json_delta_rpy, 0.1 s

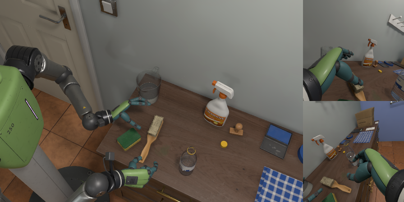R 531 -1 1017, 19 78 -59, 98 -21 4, 29, tips 15 17 124, 15 78 125, 6 43 75, -10 40 66, -22 39 60. L 479 226 960, 91 -3 -41, -25 -85 -47, 95, tips 15 9 124, 21 -102 126, 4 -102 125, -13 -102 122, -28 -101 104. Camera 595 -401 2049, -7 54 -84, 99 14 1

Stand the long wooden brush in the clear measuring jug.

{"right": {"position": {"x": -4.7, "y": 9.7, "z": -19.3}, "rotation": {"roll": -2.4, "pitch": 0.8, "yaw": -0.2}, "grip": 0.31}, "left": {"position": {"x": -20.1, "y": 13.1, "z": 2.3}, "rotation": {"roll": 2.0, "pitch": -1.9, "yaw": 2.1}}}
